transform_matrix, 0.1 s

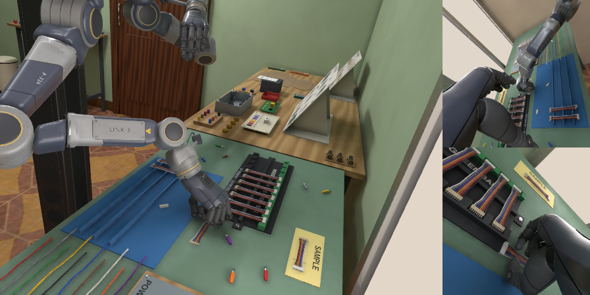R 442 -304 -3, 1 -7 -100, 97 -22 2, 5, tips 18 32 107, 18 61 108, 6 44 72, -10 40 63, -21 38 57. L 288 23 318, 5 -25 -97, -18 95 -26, 96, tips 15 12 123, 21 -106 124, 4 -106 125, -13 -107 122, -28 -104 102. Base. Camera 489 -893 490, -6 90 -44, 98 13 12
right matrix: 0.225 0.974 0.006 0.442 0.972 -0.224 -0.069 -0.304 -0.066 0.022 -0.998 -0.003; gripper: 0.005; thumb: 0.018 0.032 0.107; index: 0.018 0.061 0.108; middle: 0.006 0.044 0.072; ring: -0.010 0.040 0.063; little: -0.021 0.038 0.057
left matrix: -0.983 -0.179 0.046 0.288 -0.185 0.949 -0.255 0.023 0.002 -0.259 -0.966 0.318; gripper: 0.096; thumb: 0.015 0.012 0.123; index: 0.021 -0.106 0.124; middle: 0.004 -0.106 0.125; ring: -0.013 -0.107 0.122; little: -0.028 -0.104 0.102
base: 0.000 0.000 0.000

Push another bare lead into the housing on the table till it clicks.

right matrix: 0.226 0.974 0.021 0.441 0.974 -0.226 0.000 -0.307 0.005 0.020 -1.000 -0.005; thumb: 0.018 0.033 0.106; middle: 0.006 0.044 0.074; ring: -0.010 0.040 0.065; little: -0.020 0.038 0.058
left matrix: -0.983 -0.179 0.046 0.288 -0.185 0.949 -0.256 0.023 0.002 -0.260 -0.966 0.318
